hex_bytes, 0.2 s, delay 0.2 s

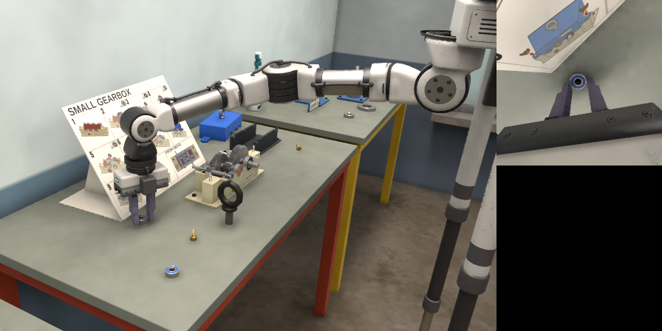R -216 550 952, 0 100 0, 80 0 60, 27. Base. Camera 569, 2 40 92, 100 -5 0

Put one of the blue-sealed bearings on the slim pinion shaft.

7F984C66B8028017CAC62800800800
